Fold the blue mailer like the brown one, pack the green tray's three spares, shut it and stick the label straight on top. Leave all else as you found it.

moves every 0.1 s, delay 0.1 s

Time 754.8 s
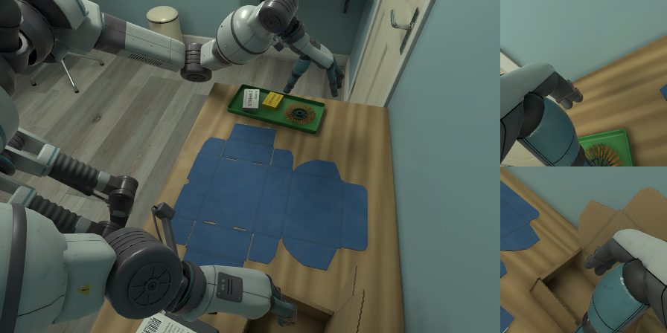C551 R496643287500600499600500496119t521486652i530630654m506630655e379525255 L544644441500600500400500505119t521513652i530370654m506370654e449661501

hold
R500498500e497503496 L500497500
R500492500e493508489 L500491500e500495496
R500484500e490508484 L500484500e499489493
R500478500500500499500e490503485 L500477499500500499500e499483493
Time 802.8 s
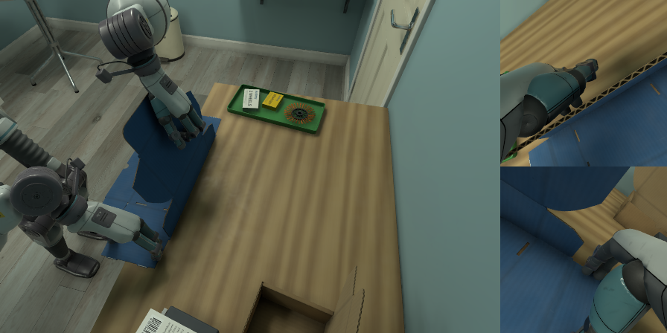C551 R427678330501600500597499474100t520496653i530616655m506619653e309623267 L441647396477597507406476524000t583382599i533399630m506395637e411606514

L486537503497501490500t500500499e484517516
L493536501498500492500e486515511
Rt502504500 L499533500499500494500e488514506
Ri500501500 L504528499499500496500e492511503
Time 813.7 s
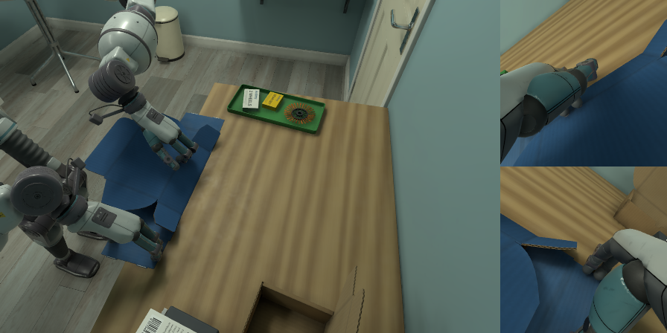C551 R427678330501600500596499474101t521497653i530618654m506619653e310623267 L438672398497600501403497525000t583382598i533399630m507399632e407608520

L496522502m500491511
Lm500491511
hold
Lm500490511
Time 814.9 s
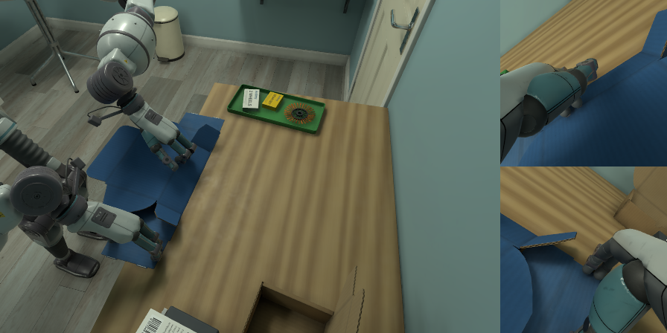C551 R427678330501600500597499474101t521497653i530618654m506619653e310623267 L437673398498600501403498525000t583382598i533399630m507398635e407608520

hold
Lm500485509
hold
Lm500484509
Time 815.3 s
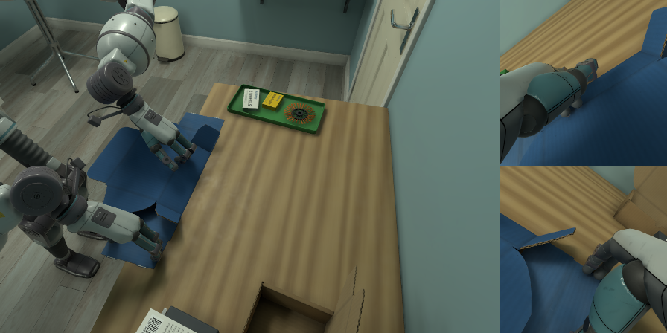C551 R427678330501600500597499474101t521497653i530618654m506619653e310623267 L436673398498600501403498525000t583382598i533399630m507398635e407609520

hold
hold
Lm500483508
hold
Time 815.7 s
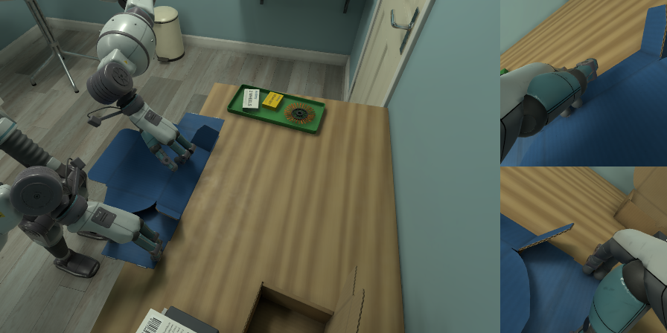C551 R427678330501600500597499474101t521497653i530618654m506619653e310623267 L436674398497600501403497525000t583382598i533399630m507398636e407609520

Lm500482508
L502515500501500505500
hold
L503514500m500481507
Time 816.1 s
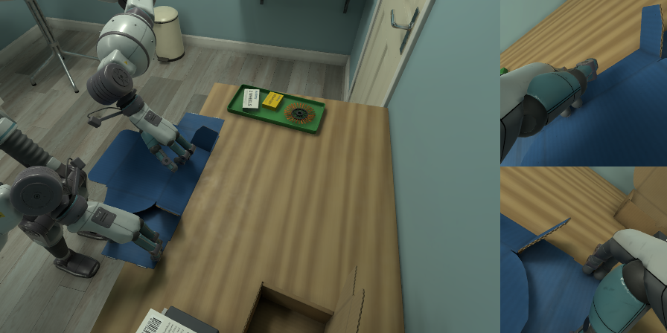C551 R427678330501600500597499474101t521497653i530618654m506619653e310623267 L436674398497600502403497525000t583382598i533399630m507397637e407609520

hold
Lm500482506
hold
hold
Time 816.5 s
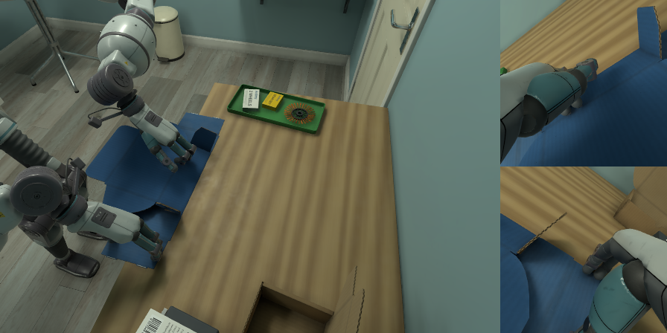C551 R427678330501600500597499474101t521497653i530618654m506619653e310623267 L436675398497600501403497525000t583382598i533399630m507394637e407609520

L505505500
L507495499e505491499
L508490499m499487504e506489499
L507488499m499490503e505490499
